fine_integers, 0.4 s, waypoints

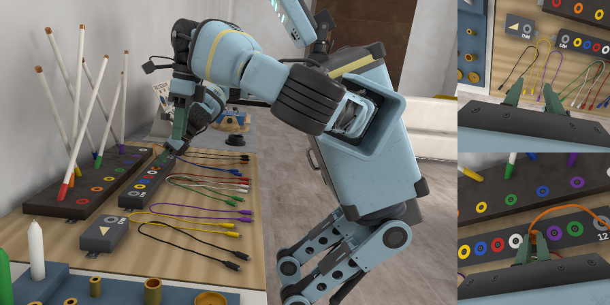R 605 24 58, 59 0 -81, 0 -100 0, 12. L 475 352 245, 9 1 -100, 0 -100 -1, 42. Base. Camera 326 1101 421, 4 -96 -27, -99 -7 9
60535,2444,5790,-29834,36,-9763,1171,47494,35169,24539,-31312,-6,-1387,4183,0,0,0

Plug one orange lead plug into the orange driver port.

60480,2435,5438,-29942,18,-9463,0,47630,35193,24469,-31315,-6,-1363,4183,11,7,1
